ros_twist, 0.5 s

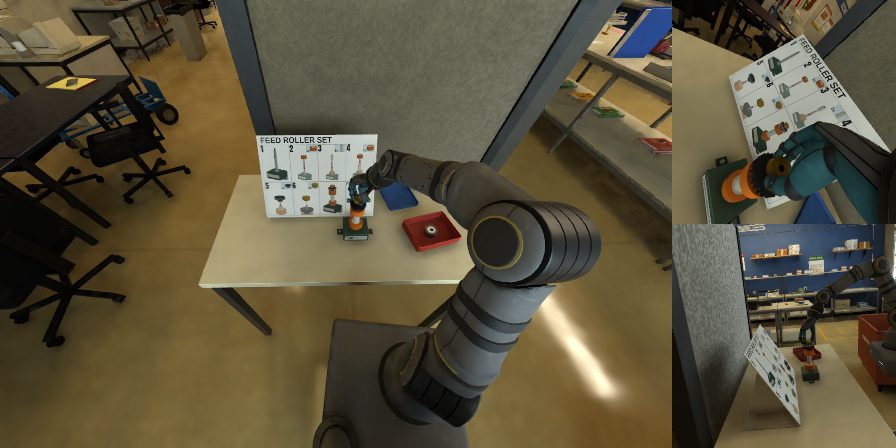R 512 145 998, -2 -1 -100, 79 61 -2, 20, tips 13 22 104, 20 54 105, 5 56 105. Base. Camera 13 166 1510, 61 6 -79, 10 -100 0

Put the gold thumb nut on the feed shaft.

twist: {linear: {x: 0.001, y: 0.001, z: 0.001}, angular: {x: 0.00, y: 0.00, z: -1.53}}
gripper: {position: 0.006}
thumb: {thumb_x: 0.000, thumb_y: 0.000, thumb_z: 0.000}
index: {index_x: 0.000, index_y: 0.000, index_z: 0.000}
middle: {middle_x: 0.000, middle_y: 0.000, middle_z: 0.000}
cmd_vel: {linear: {x: 0.000, y: 0.000}, angular: {z: 0.000}}
